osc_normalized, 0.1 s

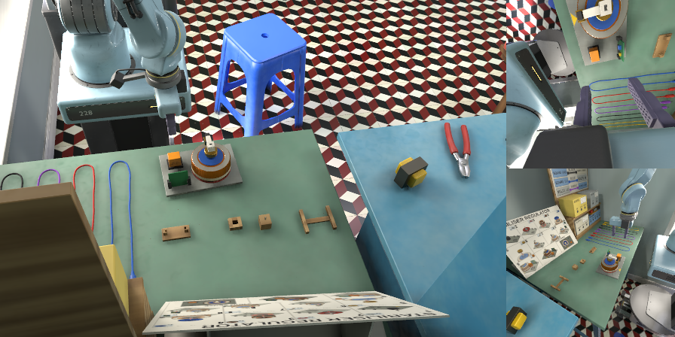R 339 153 176, 1 0 -100, 100 6 1, 50. Base. Camera 1067 154 875, -61 16 -78, 20 98 5

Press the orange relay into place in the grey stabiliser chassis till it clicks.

[0.001, 0.010, 0.056, 0.000, 0.000, 0.000, -0.38, 0.000, 0.000, 0.000]
